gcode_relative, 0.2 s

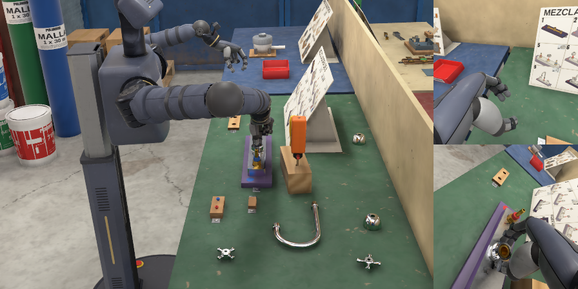R 427 -61 66, 0 0 -100, 14 99 0, 32, tips 15 23 124, 24 70 125, 6 70 125, -10 41 57, -22 41 51. L 403 458 174, 24 -43 -87, -88 -48 0, 38, tips 15 -21 124, 23 -74 125, 6 -73 126, -10 -41 66, -21 -39 60. Base. Camera 281 -1641 838, 1 90 -43, 100 -3 -6

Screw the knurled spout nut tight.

T1 G91 G1 X-0.2 Y0.0 Z-0.9 A0.2 B-0.2 C-10.1 S16.4
T1 M100 (thumb) 0.1 -3.0 2.0
T1 M100 (index) 0.6 1.2 1.0
T1 M100 (middle) 0.9 2.2 0.2
T1 M100 (ring) -0.1 1.4 -0.9
T1 M100 (little) -0.3 0.8 -0.9
